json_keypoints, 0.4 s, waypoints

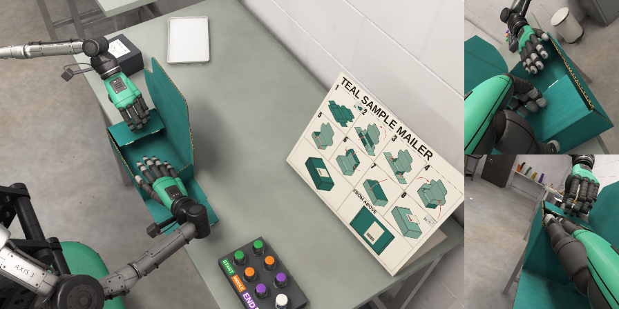R 420 -120 827, -20 48 -85, 9 88 48, 28, tips 52 105 74, 27 144 97, 4 153 102, -17 145 97, -40 122 86. L 459 96 905, 11 -12 -99, -2 99 -12, 51, tips 15 -14 124, 21 -79 125, 4 -80 125, -13 -81 121, -27 -83 109. Base. Camera 244 -849 1947, 30 53 -79, 86 -51 -1
{"right": {"points": [443.9, -178.1, 928.9, 417.6, -141.2, 815.1, 421.9, -99.0, 838.1], "thumb": [51.7, 105.1, 74.2], "index": [26.8, 143.8, 96.9], "middle": [3.9, 152.9, 102.3], "ring": [-17.3, 144.9, 97.2], "little": [-39.6, 121.8, 86.3]}, "left": {"points": [445.2, 109.8, 1023.1, 458.1, 131.0, 900.5, 459.6, 60.5, 909.0], "thumb": [15.2, -13.8, 124.1], "index": [21.1, -79.0, 125.0], "middle": [3.7, -80.5, 125.1], "ring": [-12.7, -80.8, 121.5], "little": [-27.3, -83.2, 109.3]}, "base": [0.0, 0.0, 0.000]}

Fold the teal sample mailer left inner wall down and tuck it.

{"right": {"points": [443.7, -177.4, 922.9, 416.6, -141.5, 809.1, 421.1, -99.0, 831.7], "thumb": [48.6, 105.1, 76.2], "index": [26.6, 143.3, 97.1], "middle": [4.0, 152.8, 102.7], "ring": [-17.2, 144.9, 97.2], "little": [-40.4, 123.7, 84.7]}, "left": {"points": [439.1, 130.8, 1001.4, 461.7, 129.0, 878.4, 461.7, 61.3, 899.8], "thumb": [15.1, -13.5, 123.8], "index": [21.1, -79.3, 126.1], "middle": [3.7, -80.7, 125.1], "ring": [-12.7, -80.7, 121.5], "little": [-27.2, -83.6, 109.3]}, "base": [0.1, -0.1, 0.000]}
